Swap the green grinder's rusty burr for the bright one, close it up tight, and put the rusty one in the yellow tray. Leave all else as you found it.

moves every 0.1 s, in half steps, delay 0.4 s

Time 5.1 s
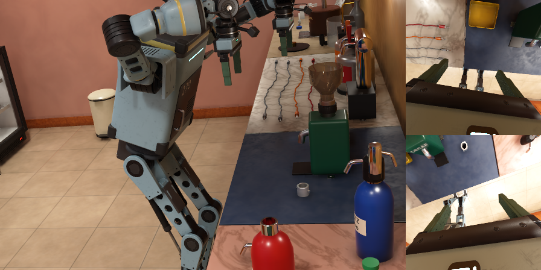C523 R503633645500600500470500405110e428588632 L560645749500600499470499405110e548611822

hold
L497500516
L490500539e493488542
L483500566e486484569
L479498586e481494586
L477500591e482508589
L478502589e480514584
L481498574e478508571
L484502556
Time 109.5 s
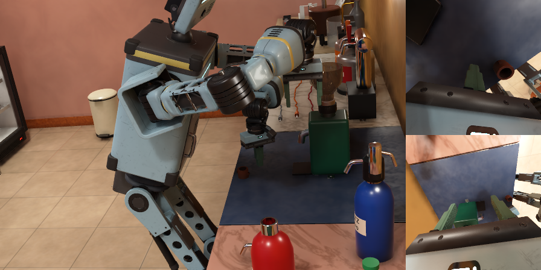C523 R552653624499600500401499512078e500618570 L521728683500600499406499467000e551654752

L466462483501500498537
L448480473500500500500e497492451
L440498470
L448506473
L462506482
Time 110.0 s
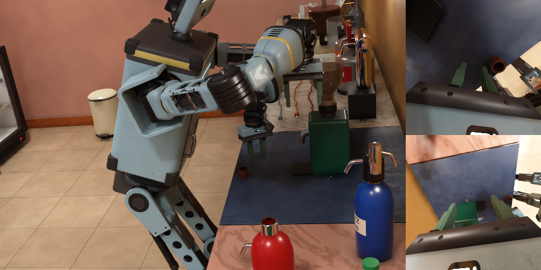C523 R552653624499600500401499512078e500618570 L518720682500600500405500467041e552651751

L480504491
hold
L500500500
hold
hold
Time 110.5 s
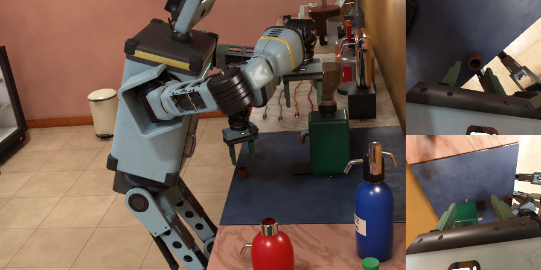C523 R552653624499600500401499512078e500618570 L505719675500600500405500467056e550652738

L500518500
L500536500
L499540497
L499532497
L500518500
hold
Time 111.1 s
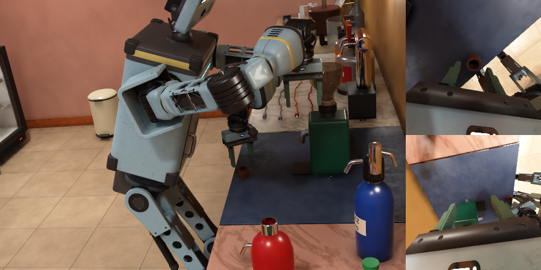C523 R552653624499600500401499512078e500618570 L505722676500600500406500467056e550653737

hold
L500500500500500500460
L500500500500500500460
L500500500500500500460
L500500500500500500460
hold
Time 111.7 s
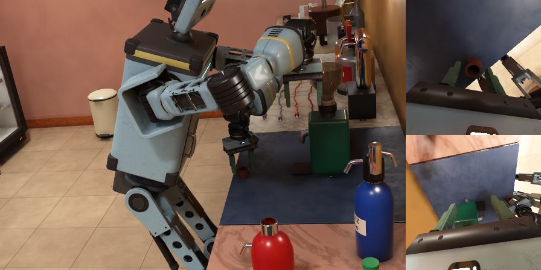C523 R552653624499600500401499512078e500618570 L505728675500600500406500467056e549657737

hold
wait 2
L507476504
L518456510
L546456527
L571470546e518462575
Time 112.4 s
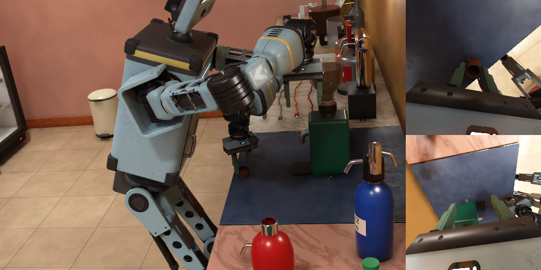C523 R552653624499600500401499512078e500618570 L505728675500600500406500467037e549657737

L586478553e513462590
L587480555
L588480553
L586484553
L588484553
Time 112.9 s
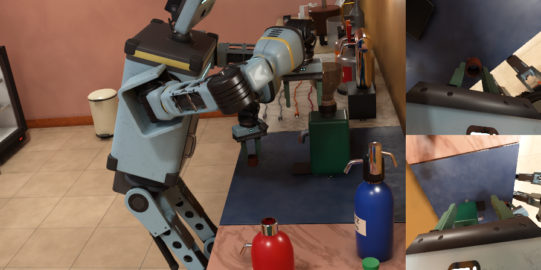C523 R552653624499600500401499512078e500618570 L516719683500600500406500467037e552650747

L590486554
L590488554
L590492554e486484556
L589496556e487488548
L590498554e487494542
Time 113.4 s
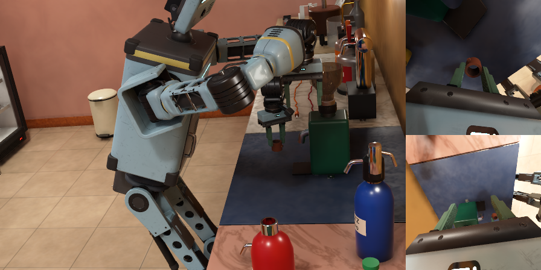C523 R552653624499600500401499512078e500618570 L540714698500600500405500467037e551643770

L590500554e487498534
L592504554499500497500e490500526
L590508554e491504520
L588508553e494504511
L588506553
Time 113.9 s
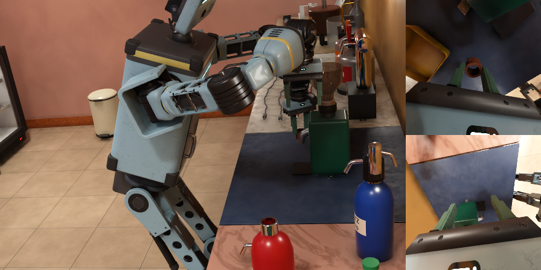C523 R552653624499600500401499512078e500619570 L565713713499600500405500467037e548641785

L581508549
L565506540
L546504527
L523502514
L507500504
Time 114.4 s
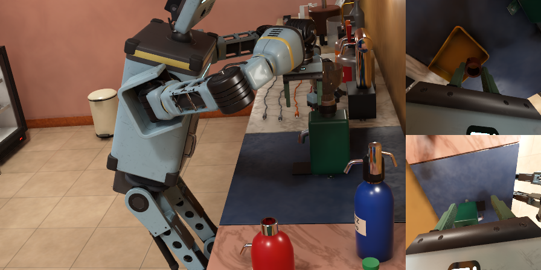C523 R552653624499600500401499512078e500618570 L589715728500600499405500467037e546642789

hold
hold
hold
L498514499
L498530499
L500540500
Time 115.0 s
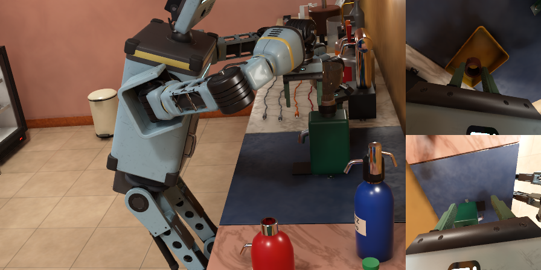C523 R552653624499600500401499512078e500618570 L597716733500600500405500467037e546643788

L500540500
L500534500e503510490
L500524500
L501510498
hold
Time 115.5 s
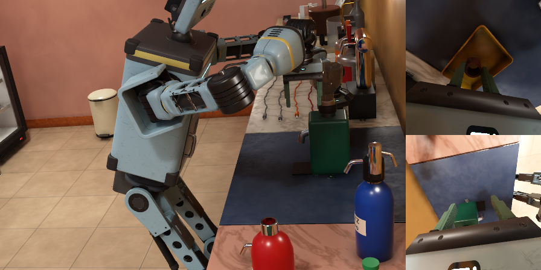C523 R552653624499600500401499512078e500618570 L597722733500600500405500467037e546646787

L498504499502500501500
hold
hold
L500500500
hold
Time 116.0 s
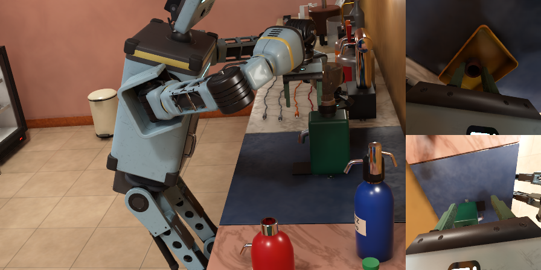C523 R552653624499600500401499512078e500618570 L597726733500600500405500467037e546648786

hold
hold
L500500500500500500513
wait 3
L500498500
L500484500
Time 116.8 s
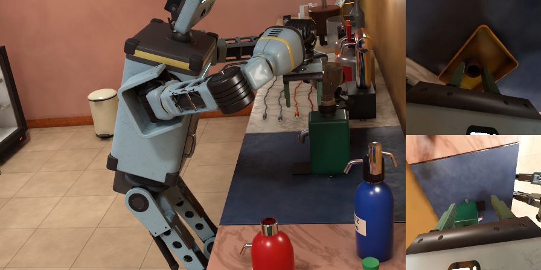C523 R552653624499600500401499512078e500618570 L597726733500600500405500467046e547648786

L500462500
L501442503
L501430504
L501420509
L504418514e493458515
L505420516e493458515
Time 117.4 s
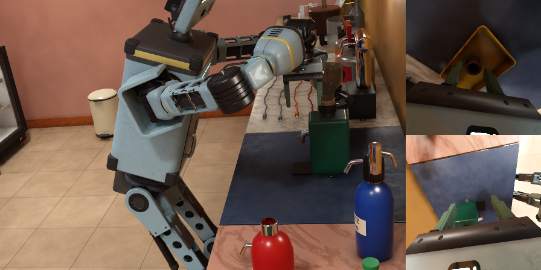C523 R552653624499600500401499512078e500618570 L597722733500600500405500467050e546646787

L503424516e494464511
L502442513e495476509
L505454510e496480505
L503480505
L502490501
